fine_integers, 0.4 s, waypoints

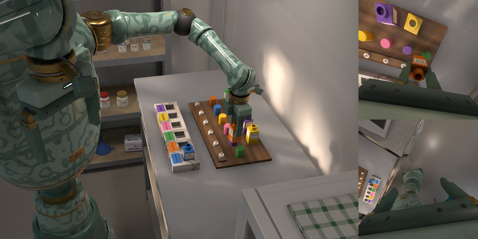R 408 -202 500, 0 0 -100, 0 -100 0, 110. L 455 442 115, 1 -1 -100, 77 -64 1, 35. Base. Camera 822 -502 879, -44 68 -59, 84 54 0
40838,-20210,49958,-31414,-4,33,11000,45504,44239,11456,28354,13283,131,3464,0,0,0

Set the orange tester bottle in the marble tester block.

40854,-20218,49960,-31417,1,22,11000,31574,36421,10584,28934,12073,-60,2780,6,-4,-1
